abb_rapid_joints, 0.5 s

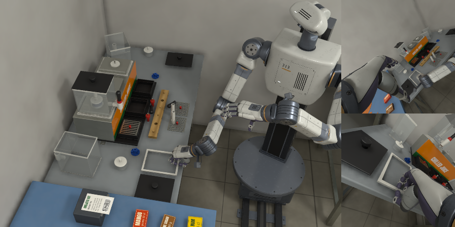R joints 25 9 -14 80 -32 -96 78, 594 -338 1, 5 -15 -99, 27 -95 16, 0, tips 17 34 106, 20 54 108, 7 43 64, -10 41 57, -22 41 52. L joints 84 7 -42 69 97 -82 -30, 573 -88 458, 0 -36 -93, 0 93 -36, 96, tips 15 12 123, 21 -106 124, 4 -106 125, -13 -107 122, -28 -104 102. Torso joints 620. Base. Camera 1542 194 1527, -59 -35 -73, -52 85 1
T_ROB_R: MoveAbsJ [25.3,9.3,-13.8,80.2,-31.8,-95.7,78.1], vmax, fine, tool0;
T_ROB_R: g_MoveTo 0.0;
T_ROB_R: Set_thumb [17.3,34.5,106.1];
T_ROB_R: Set_index [19.7,54.2,108.2];
T_ROB_R: Set_middle [6.6,43.4,63.6];
T_ROB_R: Set_ring [-9.6,40.9,57.2];
T_ROB_R: Set_little [-21.6,41.0,51.7];
T_ROB_L: MoveAbsJ [84.5,7.4,-42.0,68.7,96.7,-81.7,-30.5], vmax, fine, tool0;
T_ROB_L: g_MoveTo 96.0;
T_ROB_L: Set_thumb [15.0,12.0,123.1];
T_ROB_L: Set_index [21.1,-105.6,124.2];
T_ROB_L: Set_middle [4.0,-106.2,125.3];
T_ROB_L: Set_ring [-12.6,-106.9,121.5];
T_ROB_L: Set_little [-28.1,-104.4,102.2];
Set_torso [619.9];
Set_base [0.0,0.0,0.0];

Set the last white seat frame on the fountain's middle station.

T_ROB_R: MoveAbsJ [26.4,9.4,-14.3,82.1,-33.3,-98.7,77.2], vmax, fine, tool0;
T_ROB_R: Set_thumb [18.3,38.4,103.3];
T_ROB_R: Set_index [20.3,48.0,104.5];
T_ROB_R: Set_middle [6.6,44.4,63.0];
T_ROB_R: Set_ring [-10.2,43.5,55.6];
T_ROB_R: Set_little [-21.6,42.0,50.9];
Set_base [0.2,0.1,0.0];
